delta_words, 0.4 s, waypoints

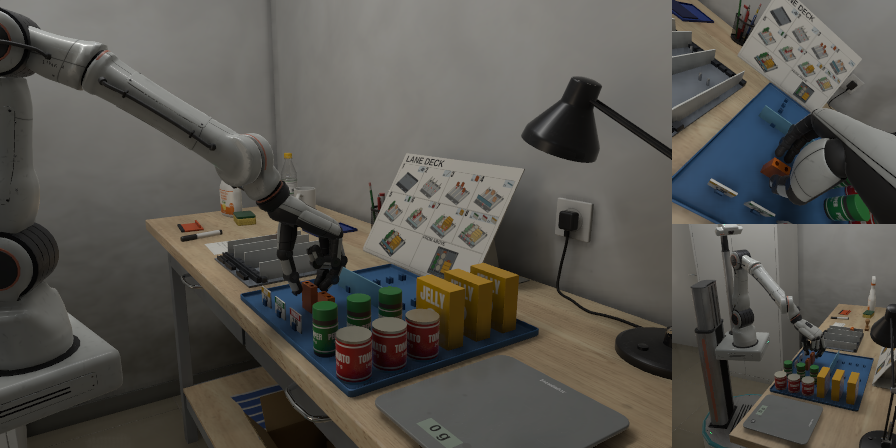R -59 361 1014, -1 100 0, 87 1 49, 32, tips 21 40 177, 34 93 178, 9 93 178, -14 57 93, -30 56 84. Base. Camera 423, 0 23 97, 100 2 0

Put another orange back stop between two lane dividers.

R right 1 down 3 near 1 tipaway 0 close 1t500502500i500499500m500498500r500500500l500500500 B500500500
